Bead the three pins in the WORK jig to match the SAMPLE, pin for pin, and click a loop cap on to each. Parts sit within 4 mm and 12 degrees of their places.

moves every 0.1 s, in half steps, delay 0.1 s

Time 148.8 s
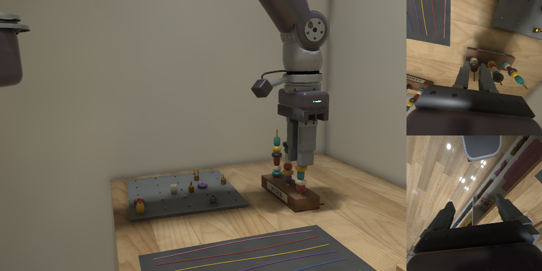C512 R445520282500600500548500588094e415400290 L545550416500600500473500596025e498442403

L400494506498500500497
L391508522
L394520535
L397526540
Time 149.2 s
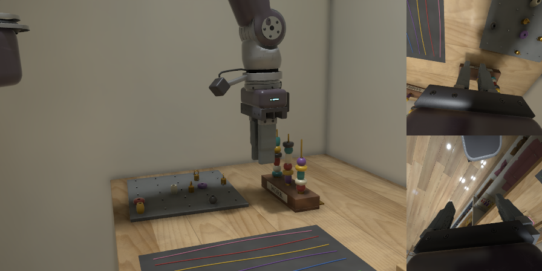C512 R444520282500600500548500588094e415400290 L526549417501600500473500596022e492432406

L397528540
L398528538
L400528539
L406526536
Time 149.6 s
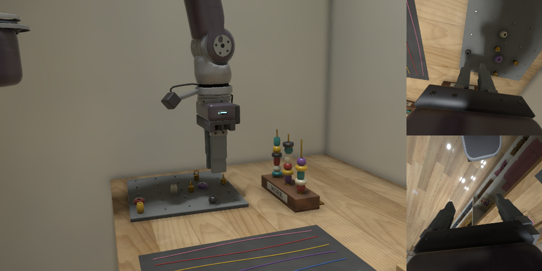C512 R445520282500600500548500588094e415400290 L505556426500600500473501596022e485432416

L418526531
L438522524
L459516516
L477508509
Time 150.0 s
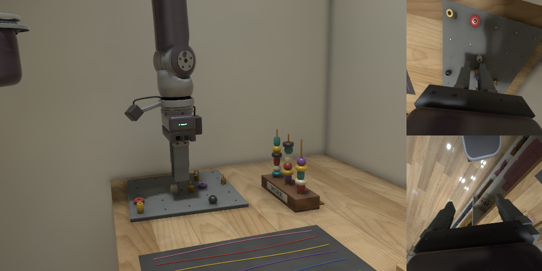C512 R444520282500600500548500588094e415400290 L488561432500600500473500596022e478435426

hold
L498498501
hold
hold
